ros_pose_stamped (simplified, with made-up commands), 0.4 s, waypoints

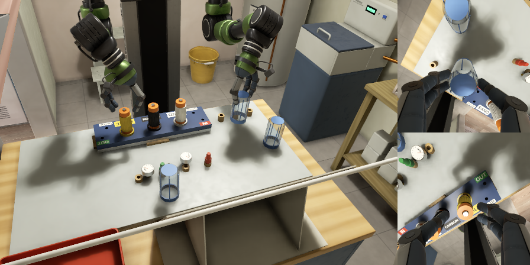R 457 -167 150, 1 -2 -100, -42 -91 1, 50, tips 0 -35 145, 12 33 147, -12 32 147. L 483 205 159, 0 0 -100, 59 -81 0, 47, tips 0 32 145, 12 -32 147, -12 -32 147. Base. Camera 1239 -172 722, -72 23 -66, 26 96 5
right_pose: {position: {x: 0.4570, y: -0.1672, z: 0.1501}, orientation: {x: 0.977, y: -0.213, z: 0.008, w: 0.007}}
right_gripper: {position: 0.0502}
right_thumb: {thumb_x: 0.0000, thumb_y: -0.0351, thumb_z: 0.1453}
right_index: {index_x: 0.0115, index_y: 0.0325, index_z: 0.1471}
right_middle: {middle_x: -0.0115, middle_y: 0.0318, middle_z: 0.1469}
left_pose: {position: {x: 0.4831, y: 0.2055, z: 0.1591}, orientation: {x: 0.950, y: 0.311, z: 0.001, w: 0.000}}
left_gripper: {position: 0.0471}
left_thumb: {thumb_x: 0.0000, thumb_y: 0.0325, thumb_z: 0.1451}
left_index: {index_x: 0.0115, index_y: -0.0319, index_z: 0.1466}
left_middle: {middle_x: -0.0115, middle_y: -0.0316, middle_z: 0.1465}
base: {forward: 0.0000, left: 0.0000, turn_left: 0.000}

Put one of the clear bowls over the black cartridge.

right_pose: {position: {x: 0.5821, y: -0.1645, z: 0.1641}, orientation: {x: 0.935, y: -0.354, z: 0.005, w: 0.000}}
right_gripper: {position: 0.0739}
right_thumb: {thumb_x: 0.0000, thumb_y: -0.0458, thumb_z: 0.1452}
right_index: {index_x: 0.0115, index_y: 0.0449, index_z: 0.1470}
right_middle: {middle_x: -0.0115, middle_y: 0.0452, middle_z: 0.1468}
left_pose: {position: {x: 0.4664, y: 0.0726, z: 0.2387}, orientation: {x: 0.958, y: 0.287, z: -0.001, w: -0.002}}
left_gripper: {position: 0.0326}
left_thumb: {thumb_x: 0.0000, thumb_y: 0.0159, thumb_z: 0.1412}
left_index: {index_x: 0.0115, index_y: -0.0181, index_z: 0.1437}
left_middle: {middle_x: -0.0115, middle_y: -0.0178, middle_z: 0.1436}
